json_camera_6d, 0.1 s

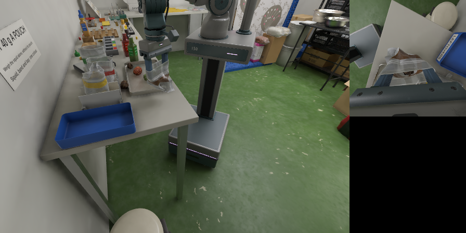R -64 -166 603, 0 76 65, -65 50 -57, 66. Base. Camera 1236, 0 -75 -66
{"arm": {"position": [-0.064, -0.166, 0.603], "rotation": [0.759, 0.427, -0.492, -0.652, 0.495, -0.574], "gripper": 0.066}, "base": [0.000, 0.000, 0.000]}

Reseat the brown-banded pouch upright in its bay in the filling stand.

{"arm": {"position": [-0.063, -0.166, 0.604], "rotation": [0.842, 0.357, -0.404, -0.540, 0.545, -0.641], "gripper": 0.069}, "base": [0.000, 0.000, 0.000]}
